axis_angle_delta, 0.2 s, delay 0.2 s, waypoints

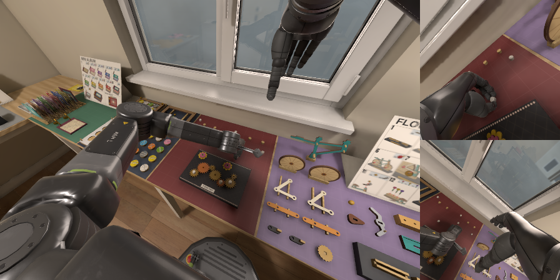R 436 28 432, 0 0 -100, 100 0 0, 96, tips 15 -12 123, 21 106 124, 4 106 125, -13 107 122, -28 104 102. L 522 91 15, -1 0 -100, -100 6 1, 8, tips 14 -34 125, 24 -57 125, 6 -57 125, -10 -40 64, -21 -39 58. Camera 107 34 575, 61 29 -74, 40 -92 -3

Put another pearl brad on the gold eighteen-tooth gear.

right position: 0.0 0.0 0.0; rotation: 0.50 -0.86 0.06 0.2
left position: -0.2 0.1 0.8; rotation: 0.39 -0.86 0.34 0.1; gripper: 0.0; thumb: 0.1 -0.8 -0.2; index: -0.1 0.4 -0.1; middle: 0.0 0.4 -0.1; ring: 0.0 0.0 -0.4; little: 0.1 -0.1 -0.3
